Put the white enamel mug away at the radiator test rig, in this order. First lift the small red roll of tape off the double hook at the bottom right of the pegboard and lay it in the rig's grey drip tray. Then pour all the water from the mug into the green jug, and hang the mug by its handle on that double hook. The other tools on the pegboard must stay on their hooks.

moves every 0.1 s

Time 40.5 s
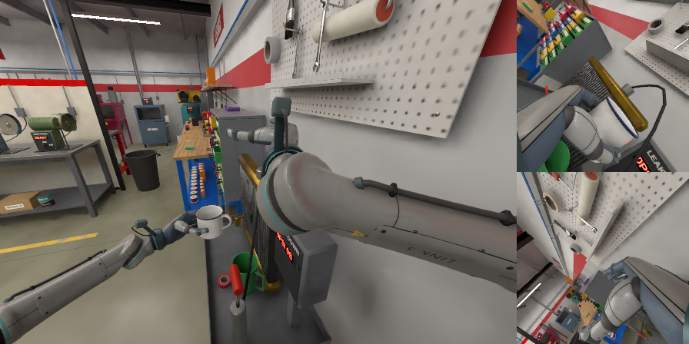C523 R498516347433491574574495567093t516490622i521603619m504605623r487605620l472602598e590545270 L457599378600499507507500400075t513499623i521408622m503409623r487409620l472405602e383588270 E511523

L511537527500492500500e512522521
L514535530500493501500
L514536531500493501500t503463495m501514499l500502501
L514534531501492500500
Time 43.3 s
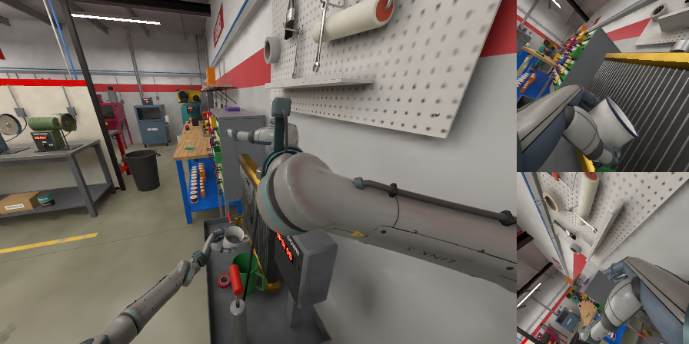C523 R498516347433491574574495567093t516490622i522603619m504605623r487605620l472602598e590545270 L469647411593515533526534410075t513498623i521408622m504408623r487409619l472413605e417622295 E511523

L499501501511500509500
L499502501513500511500
L500503500513500511500
L500503499513500512500
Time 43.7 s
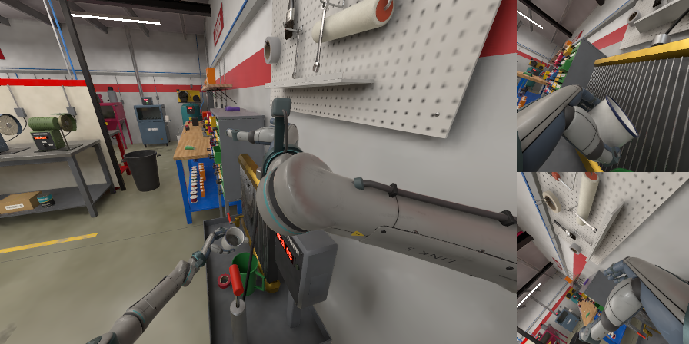C523 R498516347433491574574495567093t516490622i521603619m504605623r487605620l472602598e590545270 L469649412590524537519554418075t513498623i521408622m504408623r487409619l472413605e421623296 E511523

L502504499513500512500
L501503499513500511500t504462493i499521501m500518498r500505500l500502501
L502502498512500511500e504498504
L501501498511500510500
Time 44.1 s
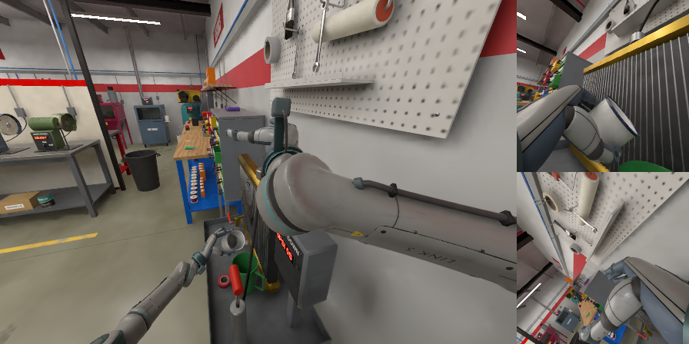C523 R498516347433491574574495567093t516490622i522603619m504605623r487605620l472602598e590545270 L469651411585532542508571430074t515498623i520408622m503409623r487410619l472414605e423624297 E511523

L501500498510500508500r501505500l500502500
L501501498508500506500
L501500499506500506500t502461493i500521501r501506500l501500500
L501499499506500506500l500496499
